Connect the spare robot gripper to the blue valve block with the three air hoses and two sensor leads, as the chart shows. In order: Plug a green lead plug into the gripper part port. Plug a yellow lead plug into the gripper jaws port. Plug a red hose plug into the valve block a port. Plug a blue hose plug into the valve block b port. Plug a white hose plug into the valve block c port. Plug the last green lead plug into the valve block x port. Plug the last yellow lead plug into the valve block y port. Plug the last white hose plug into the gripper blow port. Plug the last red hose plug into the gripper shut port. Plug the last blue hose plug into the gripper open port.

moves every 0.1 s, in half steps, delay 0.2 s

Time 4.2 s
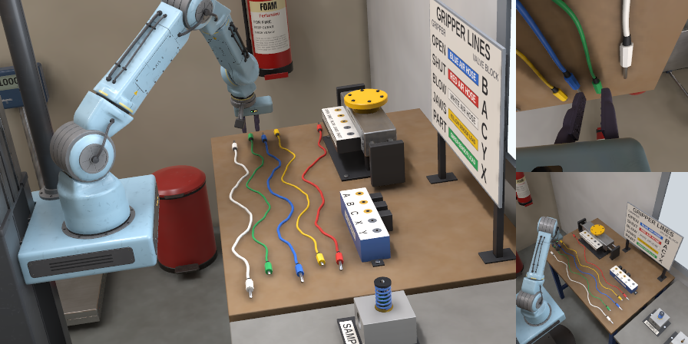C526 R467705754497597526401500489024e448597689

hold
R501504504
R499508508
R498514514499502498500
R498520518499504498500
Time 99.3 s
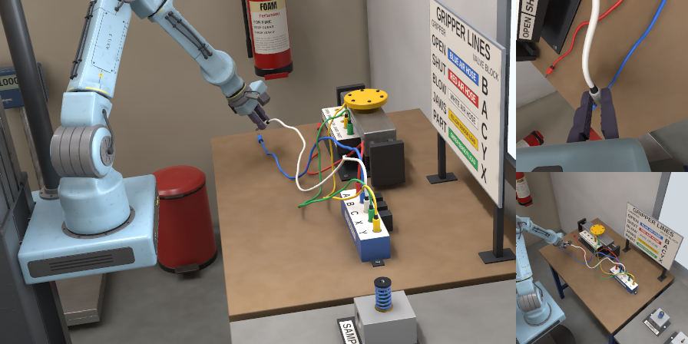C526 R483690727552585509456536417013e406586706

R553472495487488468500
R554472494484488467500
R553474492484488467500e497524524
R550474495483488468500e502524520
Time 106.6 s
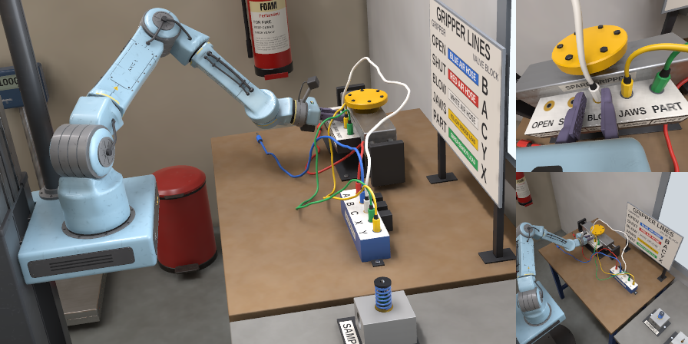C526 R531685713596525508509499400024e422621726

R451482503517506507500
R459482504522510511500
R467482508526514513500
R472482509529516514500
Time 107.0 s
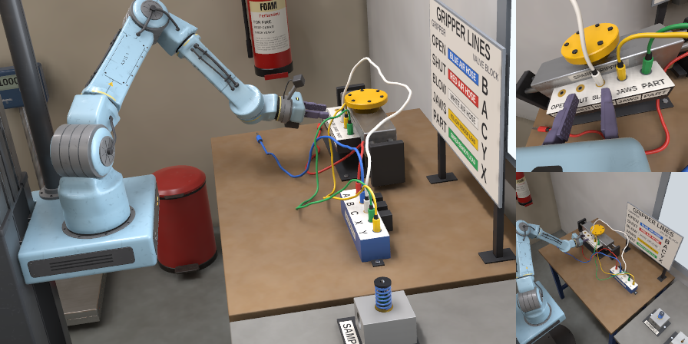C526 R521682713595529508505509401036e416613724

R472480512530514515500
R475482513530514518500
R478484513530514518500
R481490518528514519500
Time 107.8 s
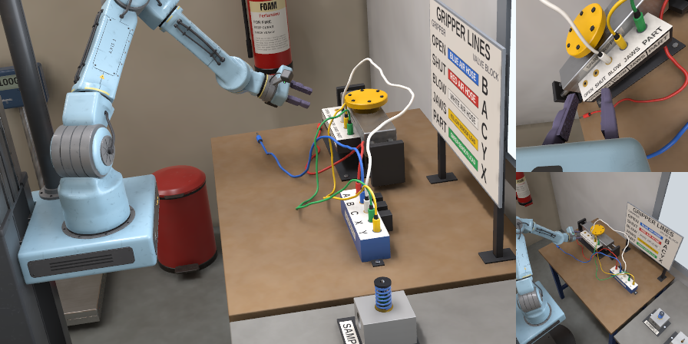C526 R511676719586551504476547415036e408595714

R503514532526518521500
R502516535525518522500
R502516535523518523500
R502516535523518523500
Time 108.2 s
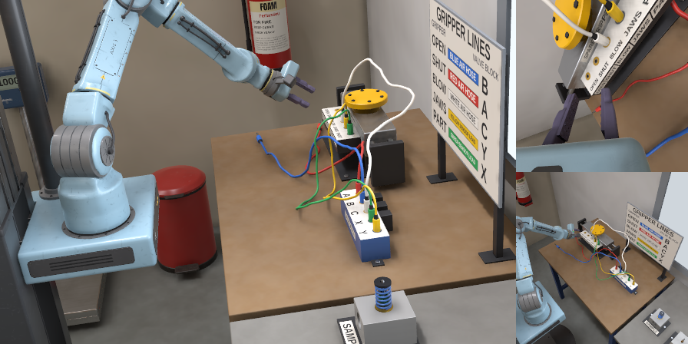C526 R511679728576565505455558432036e410596714

R502514535522518521500
R501514533520520522500e499536527
R501516533520522522500e502540528
R501516536520522522500e508536521
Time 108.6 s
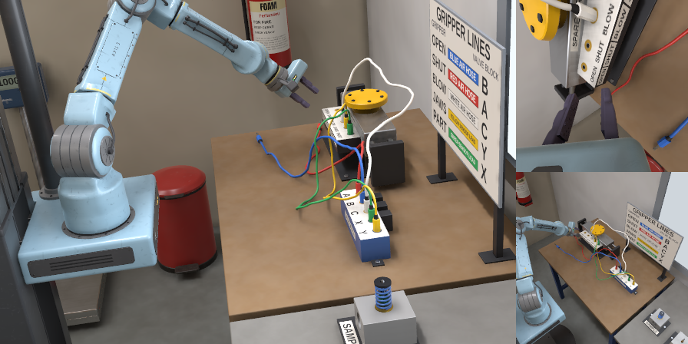C526 R511682734566575507438559448036e410599717

R502514535519522523500
R502514535518522522500
R502514535518524522500
R501514533518524522500
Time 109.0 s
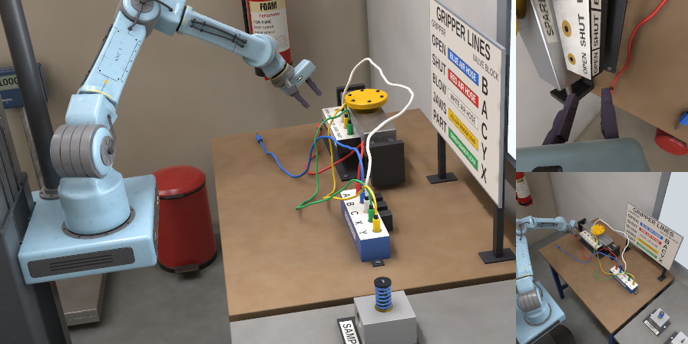C526 R511686743552585508420552470036e413609723

R501514533517526520500
R501514533514526520500
R501516533515528521500
R502518530515528519500
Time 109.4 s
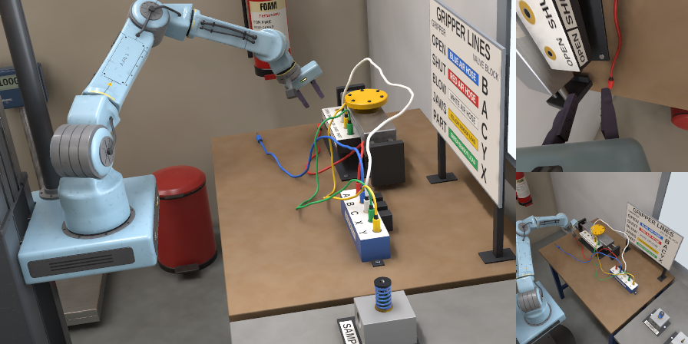C526 R511688749541591509410542490036e416614724

R502522528514528517500
R501526526515528519500
R502528523514528517500e524534503
R502530520514530517500e521540505
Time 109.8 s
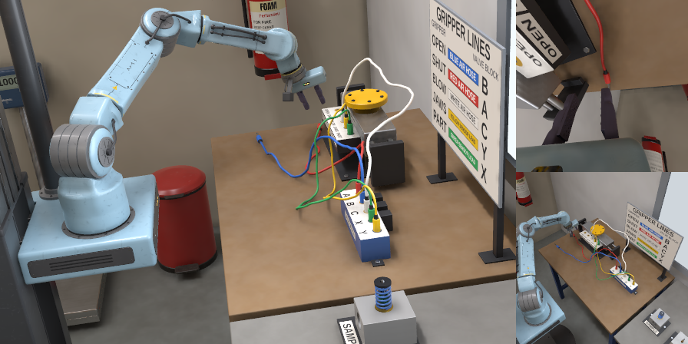C526 R512693756530595512405528514036e422621726

R502532523513530515500e523534501
R505528521513530515500e522530497
R502528520513532515500
R502526520511528512500
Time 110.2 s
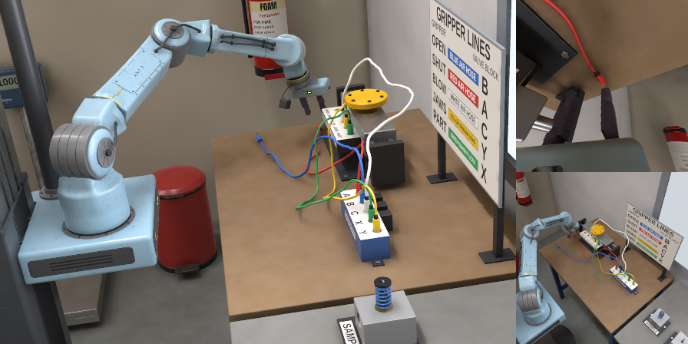C526 R512699761521597516408513538036e427629726

R501522516510524508500
R501516512509516506500
R500510507505510504500
hold
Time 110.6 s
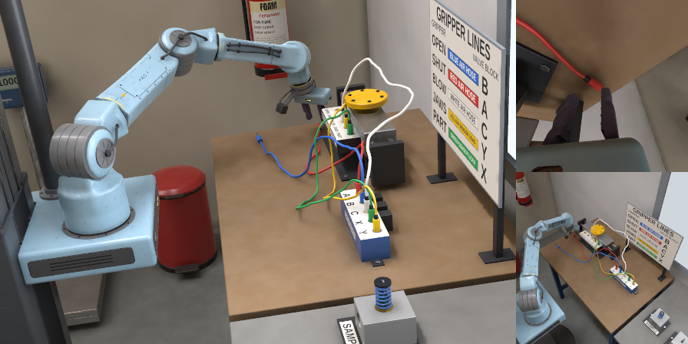C526 R513704765516597520417502556036e431635726

hold
R500500500500500500500
hold
hold
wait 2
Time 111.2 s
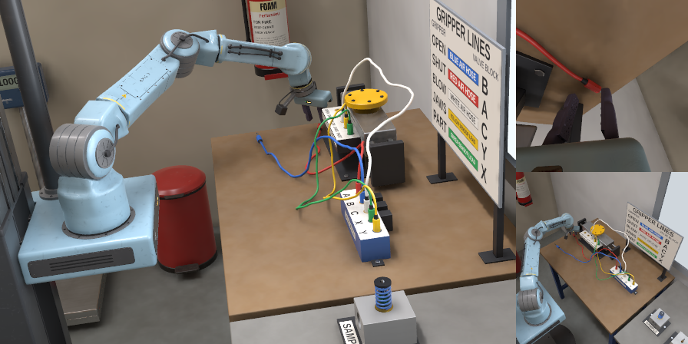C526 R513705766516597521419500559036e432636726

hold
R504504502500498500500
R505510504500496500500
R507518507501494502500
R508524509501494502500
R508526509500496500500
R506524505
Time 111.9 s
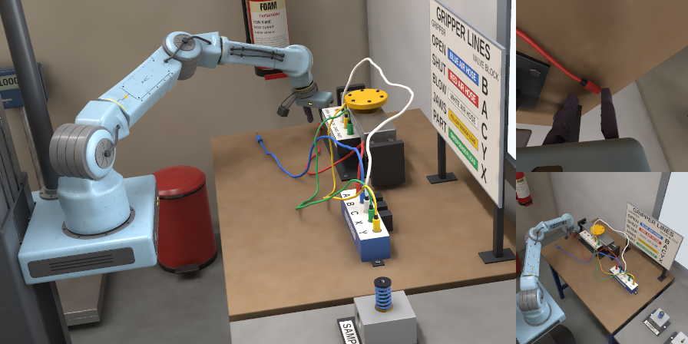C526 R514707767515597522418500557036e434638725

R504518502
R501510502
hold
R498502501
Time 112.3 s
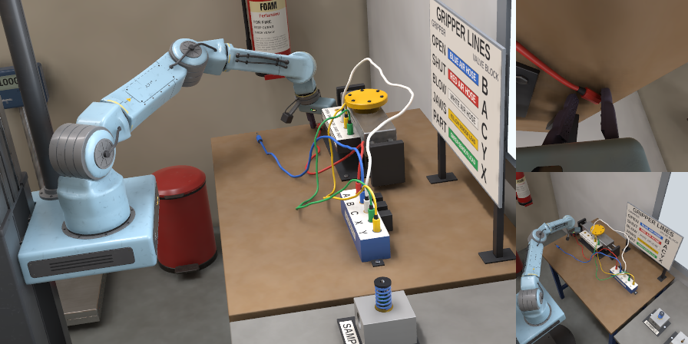C526 R515712768514597522417500555036e436643725

R500502500500500500464
hold
hold
hold
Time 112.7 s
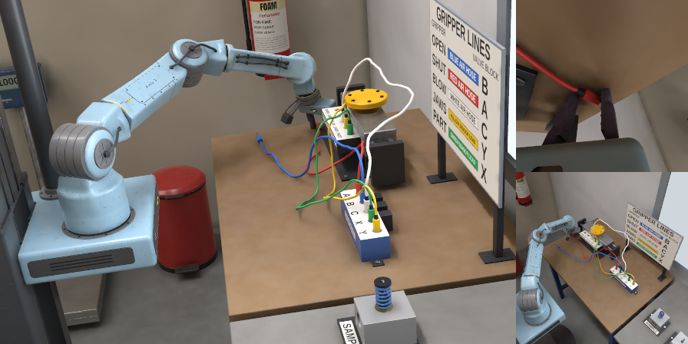C526 R515713768514597522417500555032e436643725

hold
hold
hold
hold
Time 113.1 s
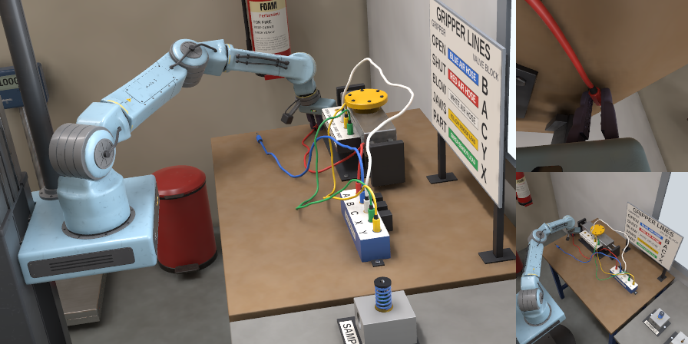C526 R515713768514597522417500555014e436643725

R500498500497496500500
R500492500495494496500
R499484498492488491500
R497476500489482488500
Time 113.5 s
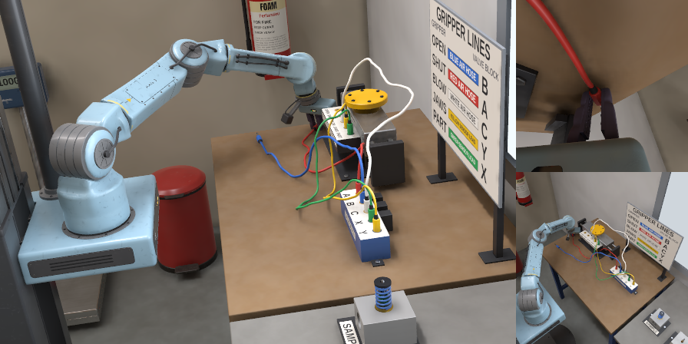C526 R515712768514597521416500554013e436643725

R499472498484480484500
R499468496480476482500e471492515
R498466494480474482500
R499468491480474482500
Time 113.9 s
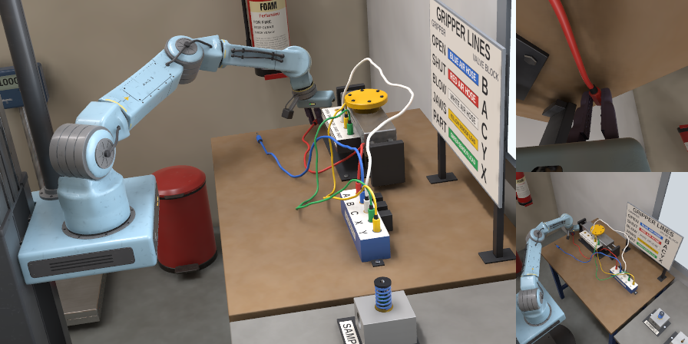C526 R515708768521597515411512543013e433640726

R500470486481476479500
R499472484481476479500
R500474478479476480500
R499474474479476480500
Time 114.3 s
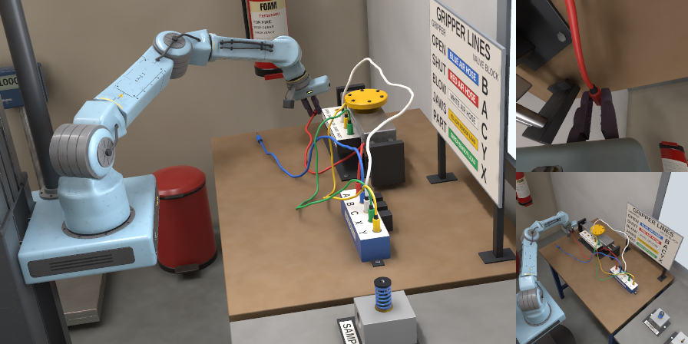C526 R514701765532594506407530522013e426637729

R499472474479478480500
R499472474476478480500
R500474476476478480500
R500474476477478482500e460492509
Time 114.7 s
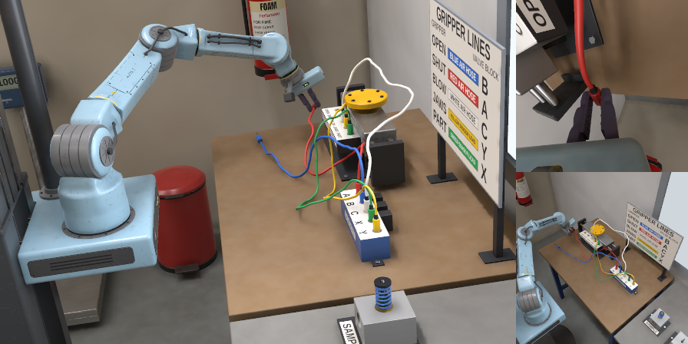C526 R514694760547588498412547497013e415631732

R499474474476478480500
R499474474476478480500
R500472476475478481500
R500472476475480481500
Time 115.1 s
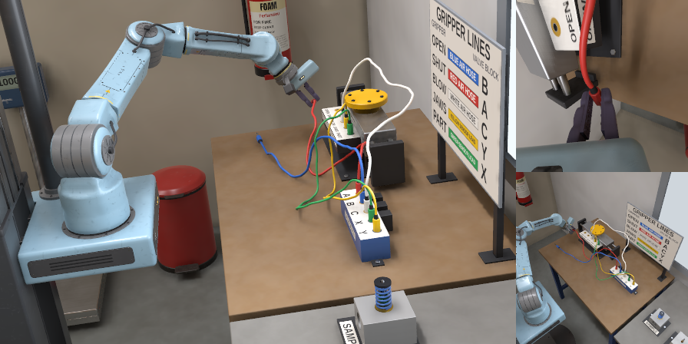C526 R514689755559580493421556477013e409630733

R500472476476480483500
R497472475474480484500
R497474475473480482500
R498474477473480482500
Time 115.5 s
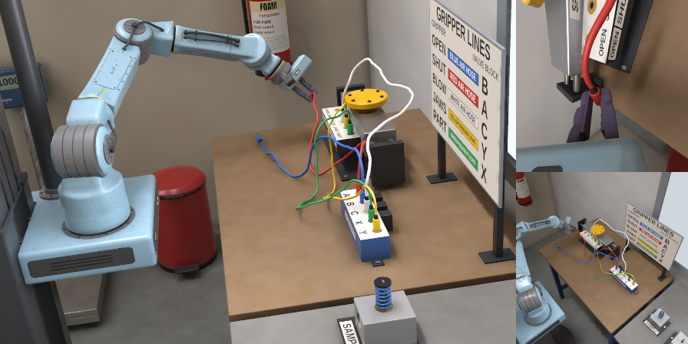C526 R514683749571570490435560454013e402627734

R498472477474480484500
R498472477473480485500
R498472477473480485500
R498474477473480485500
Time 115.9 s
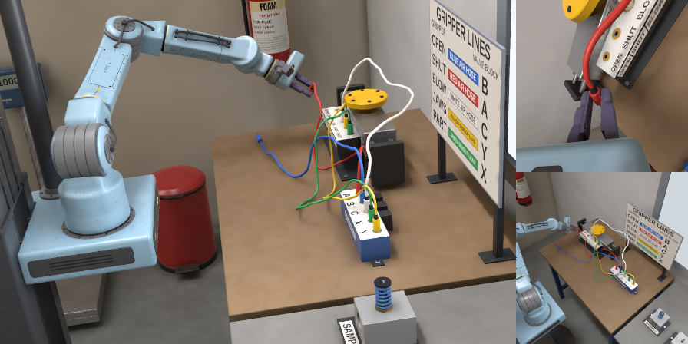C526 R514678744581558489451556433013e396625734

R501480477473480485500
R505484479471480486500
R512492479472480488500
R520500479472480488500
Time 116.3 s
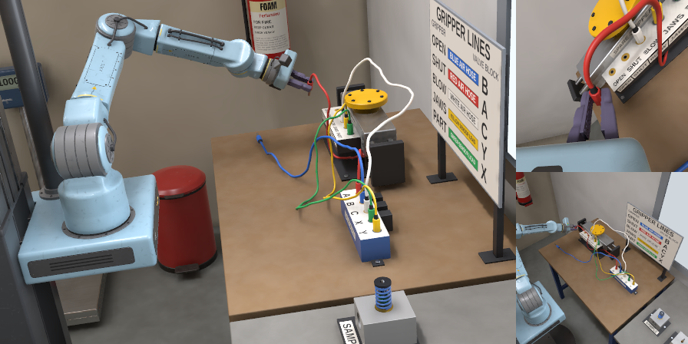C526 R514672738589545492471543415013e392623734

R523508481472480488500
R525512483472478488500
R525512483472478488500e527512501
R525510483473480489500e529510499
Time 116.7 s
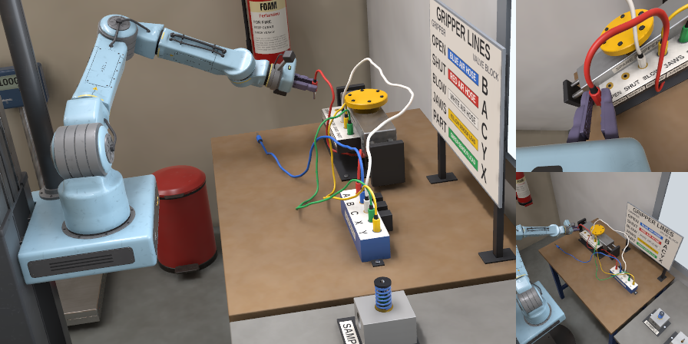C526 R518672734593536497486528405013e394625734

R524510486474482491500
R518510487478484493500
R511506492487488495500
R508502494492492496500
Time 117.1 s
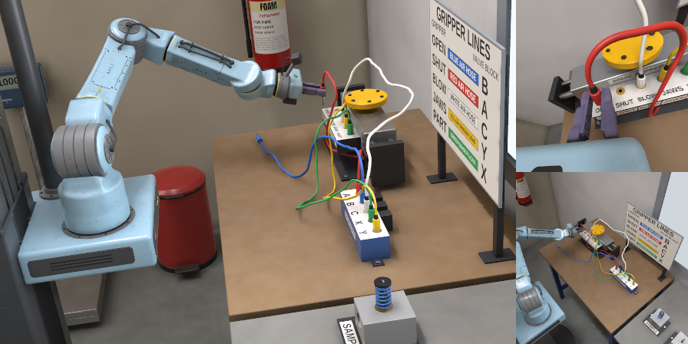C526 R524675731596528506505506400013e401629735

R505502497
hold
hold
hold
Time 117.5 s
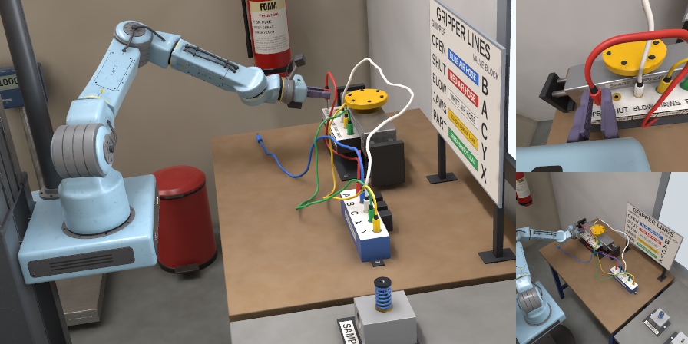C526 R525675730596526509510500400013e402629735

hold
hold
hold
hold
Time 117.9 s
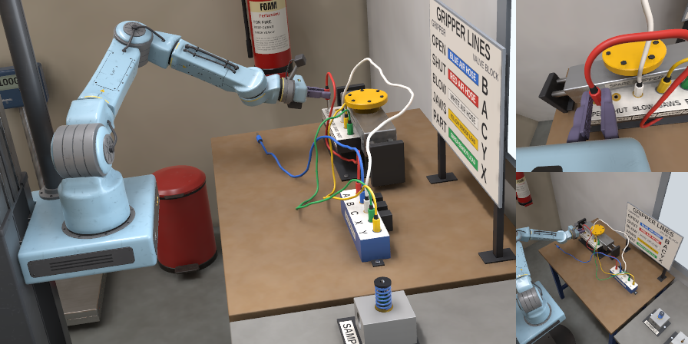C526 R525675730596526509510500400013e402630735

hold
hold
hold
R504500495
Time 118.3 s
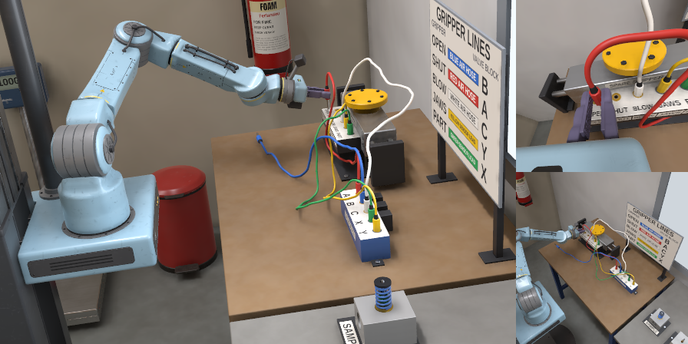C526 R525675730596526509510500400013e402629735

R509500489
R518502480
R524504476
R527504479
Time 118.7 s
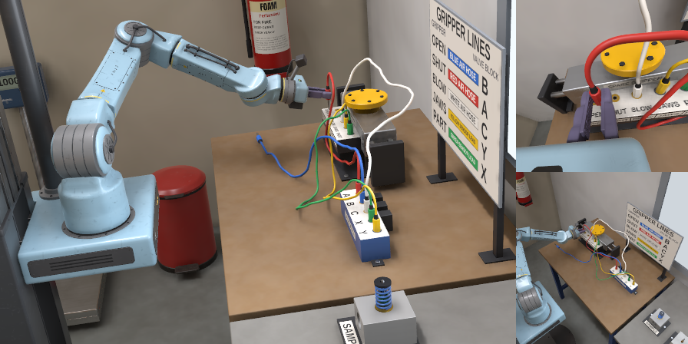C526 R526675728596526509510500400013e405629734

R522506487
R515510494
R508512497
R502512499
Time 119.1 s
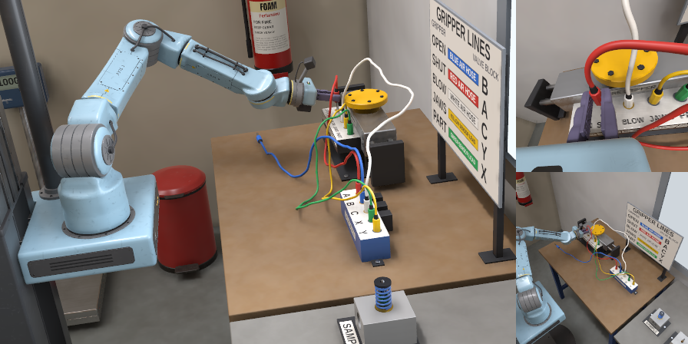C526 R531676724596526509510500400013e410629733

R500512500
R500510500
R500506500
hold
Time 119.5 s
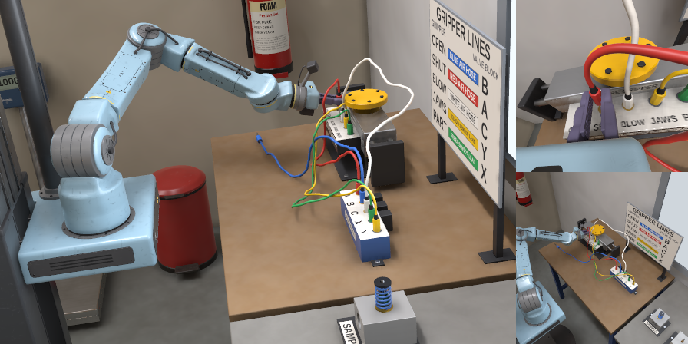C526 R532679724596525509509500400013e411632733

hold
hold
hold
R498506501
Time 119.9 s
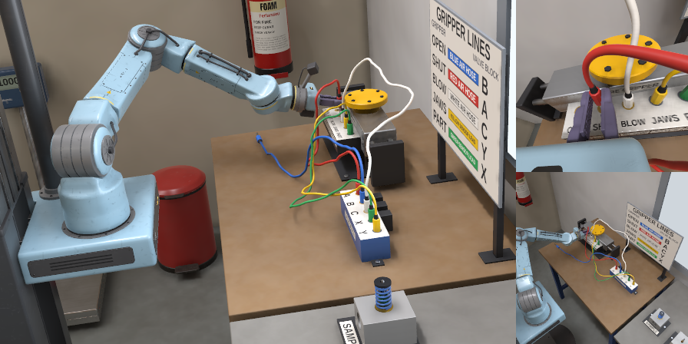C526 R532680724596526509509500400013e411633733

R497514500
R499522498
R499528498500500503500
R500534500
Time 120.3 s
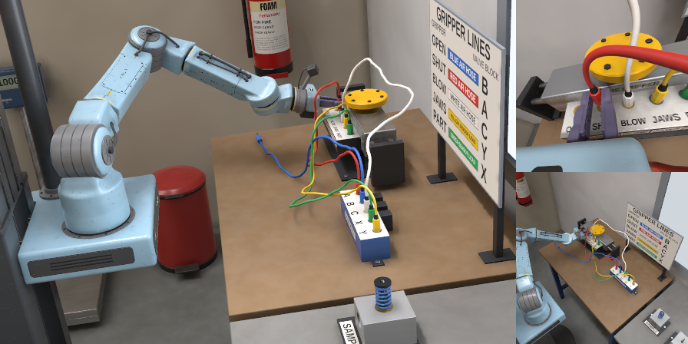C526 R532681724596525509510500400013e411635734

R499534498
R499536498
R499528498
R499512498
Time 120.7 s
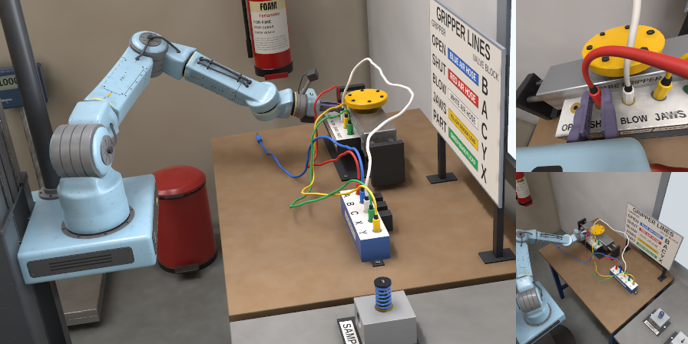C526 R532685724596524510510501401013e411639735

R499506498
R499502498
R499498498
R499496498
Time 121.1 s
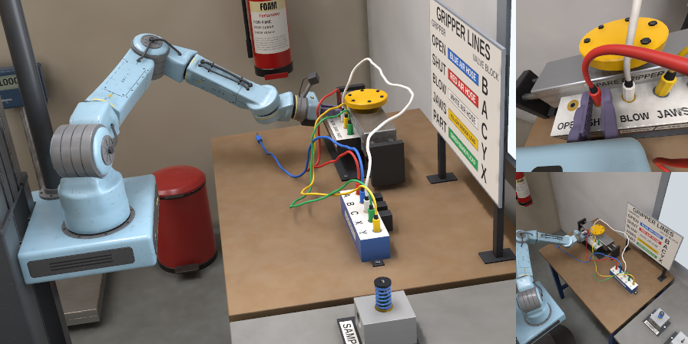C526 R532686724596525509510501400013e411639735

hold
hold
R497496500500500500510
hold
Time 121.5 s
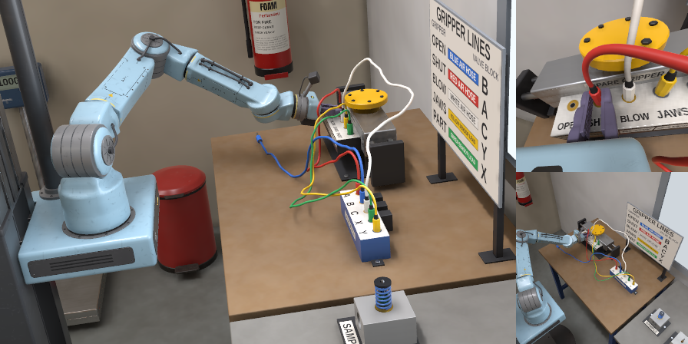C526 R532686724596526509510500400013e412638735

hold
hold
R497500500
R492498496
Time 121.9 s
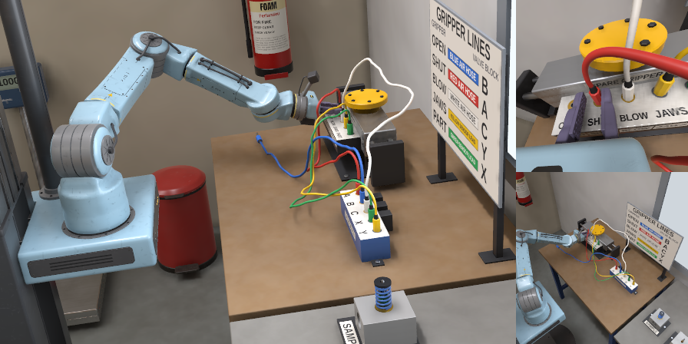C526 R532685724596526509510500400024e411637735

R481494494
R465492492501502502500
R455488495505506507500
R451482500510510510500
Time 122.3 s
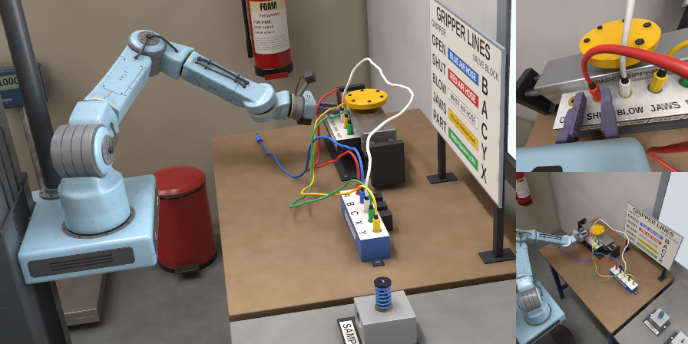C526 R529684723596526509509500400024e410636735

R455480502513516515500
R464482508517518520500
R470484513519520523500
R473492514519522523500
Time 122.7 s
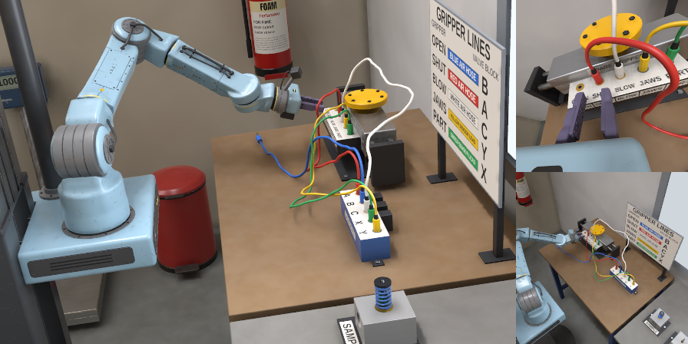C526 R518680724593537502498511401024e400623733

R471502518519522523500
R469510519519522523500
R469514519519522523500
R468516520522522524500
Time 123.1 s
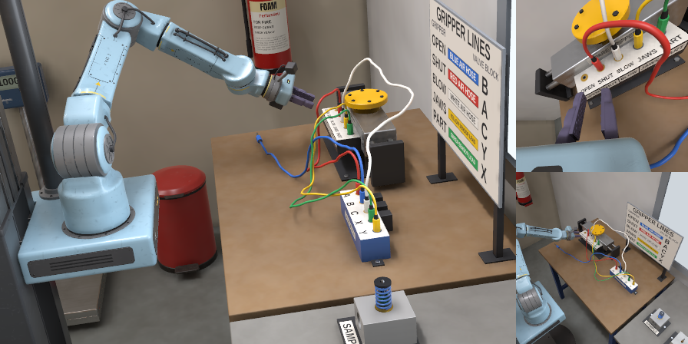C526 R513680726586551495482521404024e398615729

R467518518520522522500
R467518518519522523500
R468518520519522523500e505486489
R469516519520522525500e506486491
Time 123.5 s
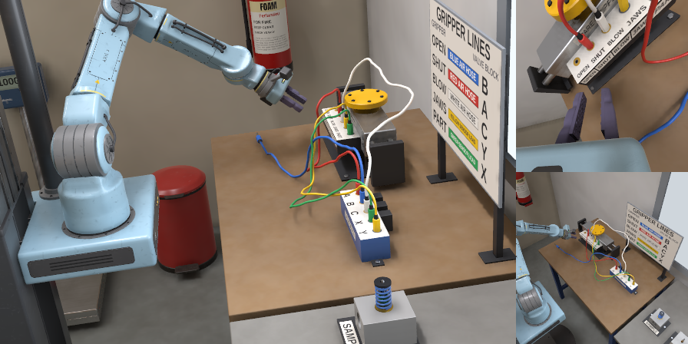C526 R505684731574566490462530413024e398609727

R466518521520522525500e509486489
R468516520520522522500e511484488
R468516520520522522500e512486489
R467516523519520523500
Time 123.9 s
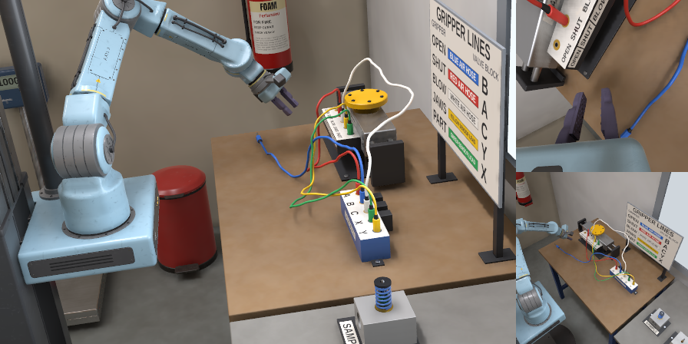C526 R498687735559580490442533426024e399606724

R466516524520520525500
R468516520519522523500
R466516521520522522500
R466516521520520522500
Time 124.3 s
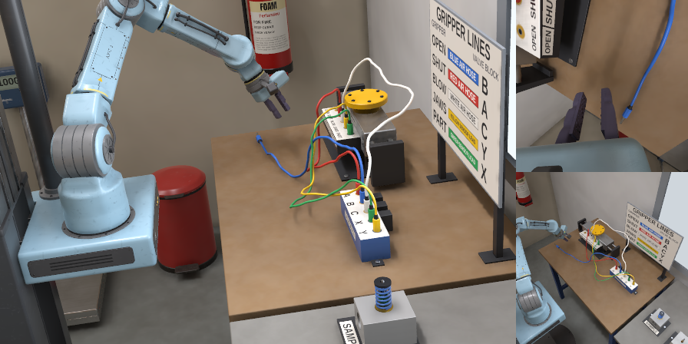C526 R489691740540591495424531443024e403603721

R468518520520522525500
R470522521520522525500
R472526519519522523500
R473524517520522522500e524502493
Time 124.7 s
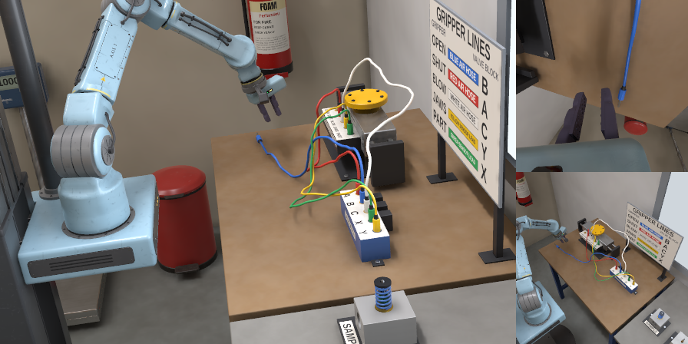C526 R483695744525597503412524459024e406601719

R474528518522522524500
R475528517519520523500
R477526516518520522500
R479522515517518520500
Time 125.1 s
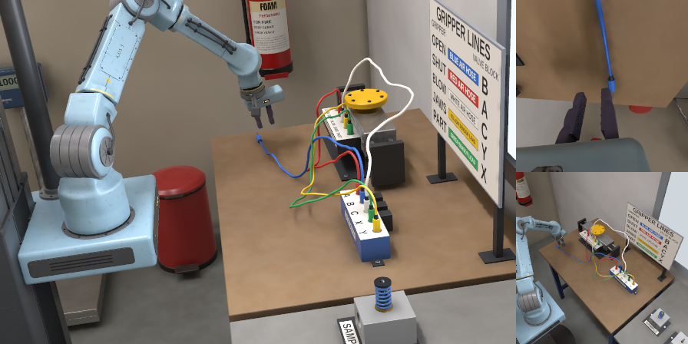C526 R477700749509598515404513477024e412601718

R485516510513514515500
R490512507508508509500
R492506503505504504500
R498502501
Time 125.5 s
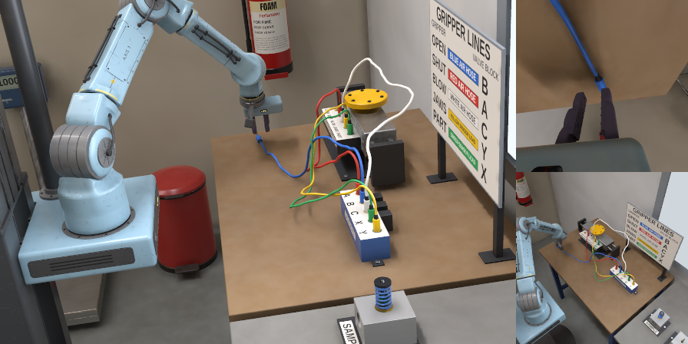C526 R473705751499597524401501489024e418602716

hold
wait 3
R500504503501498502500
R497510507500494503500
R497520509498492501500
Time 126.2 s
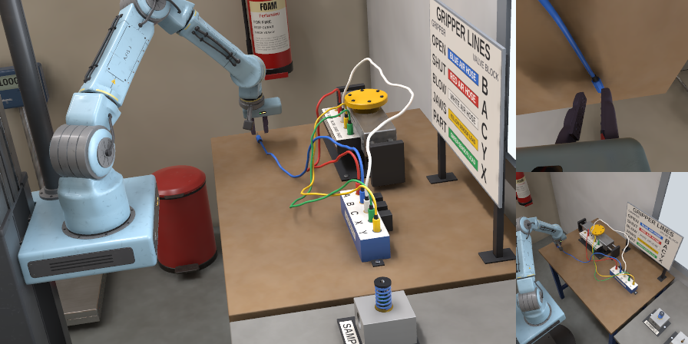C526 R473705752498597526400501490024e419602715

R496526512500492500500
R498526511500494500500
R499522508
R498516504
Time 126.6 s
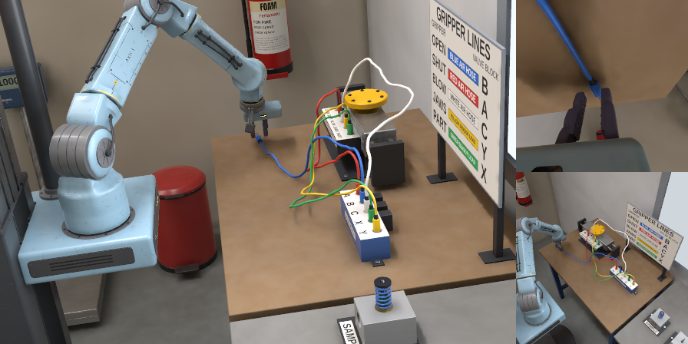C526 R472710754496597526401499485024e421605717

R498508501
R500504500
hold
hold
